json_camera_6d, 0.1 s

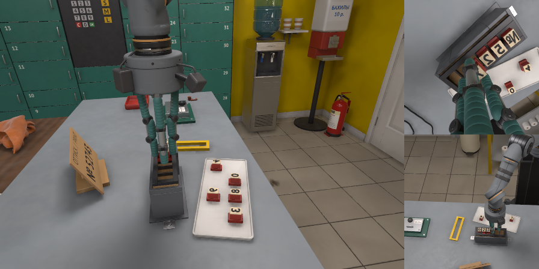R -80 36 515, 2 89 46, -16 -45 88, 26. Camera 1265, -2 -89 -45
{"arm": {"position": [-0.080, 0.036, 0.515], "rotation": [-0.987, 0.091, -0.133, -0.159, -0.450, 0.879], "gripper": 0.026}}

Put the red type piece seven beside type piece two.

{"arm": {"position": [-0.080, 0.041, 0.517], "rotation": [-0.987, 0.090, -0.132, -0.158, -0.450, 0.879], "gripper": 0.021}}
